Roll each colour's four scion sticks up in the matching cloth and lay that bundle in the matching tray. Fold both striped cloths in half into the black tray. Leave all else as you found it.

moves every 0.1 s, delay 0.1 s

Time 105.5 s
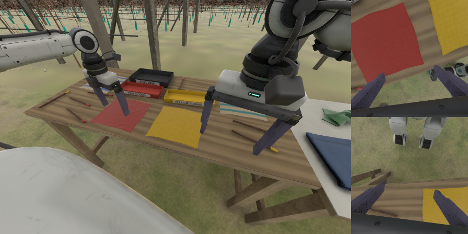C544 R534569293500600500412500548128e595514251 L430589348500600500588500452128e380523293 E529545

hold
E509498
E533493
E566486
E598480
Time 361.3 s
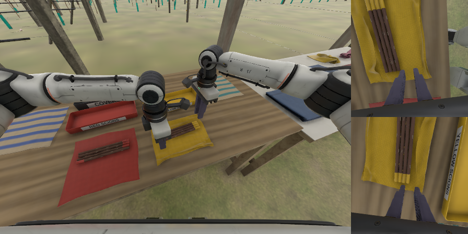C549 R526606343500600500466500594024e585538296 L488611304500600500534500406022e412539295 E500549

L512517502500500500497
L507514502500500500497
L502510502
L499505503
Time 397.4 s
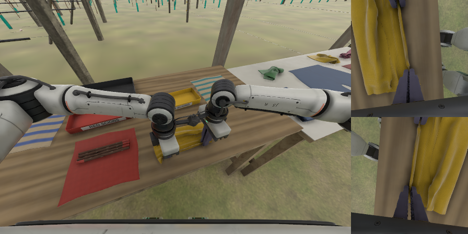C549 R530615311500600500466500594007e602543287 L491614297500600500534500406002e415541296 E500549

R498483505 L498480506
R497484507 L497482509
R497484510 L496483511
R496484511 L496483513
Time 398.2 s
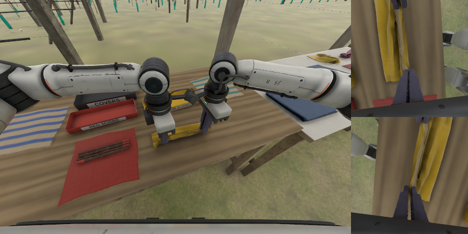C549 R527601320499600500466500594007e596536291 L487599306500600500534500406002e413534295 E500549

R494489517 L494490517
R495491517500500499500 L494491518
R494493517499500499500 L493493518499500500500e498494499
R493494518499500499500 L493495518498500499500
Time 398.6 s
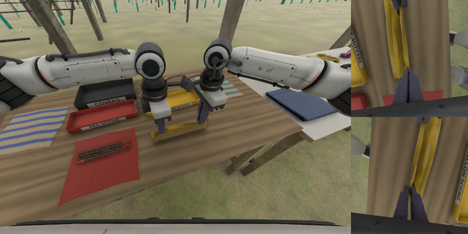C549 R525597327500600499466501594007e590534294 L485595314500600500534500406002e412531295 E500549

R494495517498500499500 L494497517498500499500
R497497510 L496498511
R499499504
L500500500500500500500
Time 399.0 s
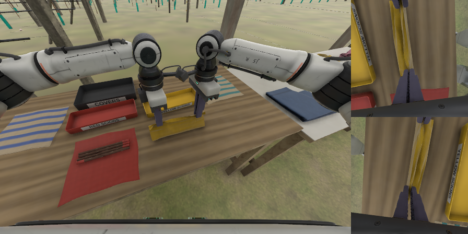C549 R523595333501600496466504594007e586533295 L482594320501600497534497406002e412531295 E500549

L500500500
hold
R500501501 L500500501
R498502507498500499500 L498501507498500499500
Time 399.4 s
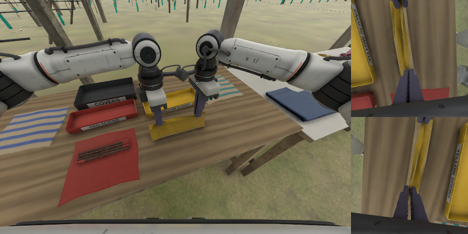C549 R523595333501600497466503594007e585534296 L482594320501600497534497406002e412531295 E500549

R495503513496500499500 L495502513496500499500
R494504515495500498500 L494504515495500499500
R495504515495500498500 L495505515495500498500
R495506514496500498500 L495507514495500498500
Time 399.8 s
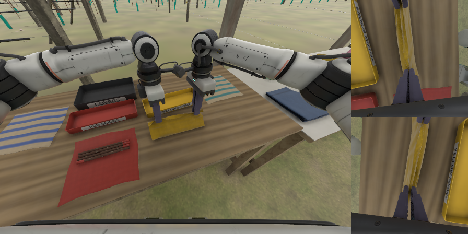C549 R521596338503599490466510594007e576534298 L481595325503600491534490406002e413533295 E500549

R496508513496500498500 L495509513495500498500
R496510513495500498500 L495511512495500498500
R496511512495500498500 L495512512496500498500
R496512510496500498500 L496513511496500499500
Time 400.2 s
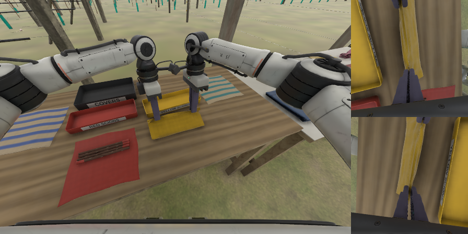C549 R519600344506598482467519592007e563536300 L478599331507598483533481408002e415537296 E500549

R497513509496500498500 L496514510496500499500
R498514508497500499500 L497515509496500499500
R498514507497500499500 L497515508497500499500
R499516506 L498517506498500499500
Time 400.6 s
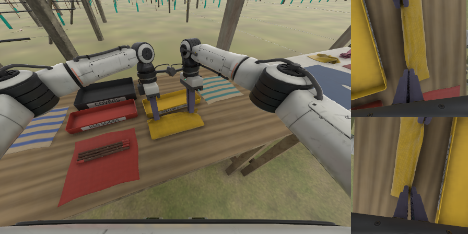C549 R517606348508597476467525591007e548539299 L477605335508597476533475409002e420541297 E500549

R498516505499500499500 L498517504
R500515503500500499500 L499516502
R500512501502500500500 L499513501e502502501
R501510501503500500500 L501510499502500501500
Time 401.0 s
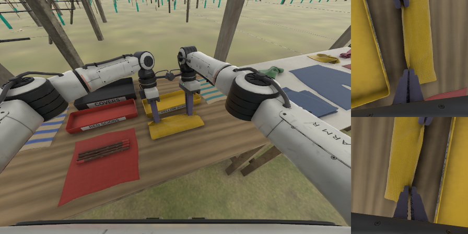C549 R517613349509596475467526591007e543542298 L476613337509596475532473409002e421544297 E500549

R501508499502501501500 L502508498
R500505499 L500505498501500500500
R500502499501500500500
hold
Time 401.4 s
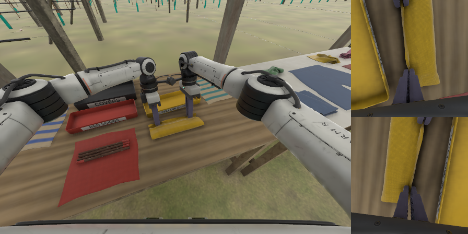C549 R517616349508597477468524591007e548543299 L477615336508597477533476409002e420544297 E500549

R501499500500500500500 L500500500
hold
hold
R500501501501500500500 L500500500501500501510
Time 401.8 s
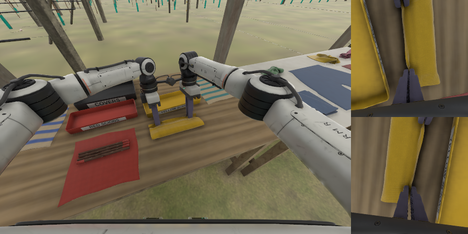C549 R517615349508597477467524591007e549543299 L477615336509597477533476409002e420544297 E500549

R500502501502500501505 L499501501502500501509
R500502501503500501500 L499501502503500501500
R499501502503500501510 L499501501503500501515
R499500502502500501500 L500501501503500501500
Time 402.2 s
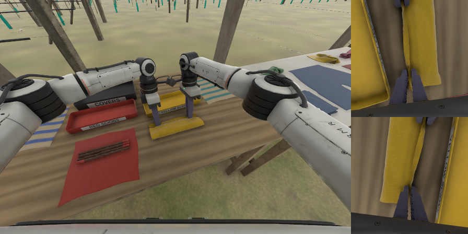C549 R517616349507598481467521592007e553543299 L476616337507598480533479408011e418544297 E500549

R499500503503500501511 L499501502503500501500
R497501507507500503500 L498500506506500502500
R496501512510500504500 L497500509510500504500
R495500515512500504500 L497500510512500505500
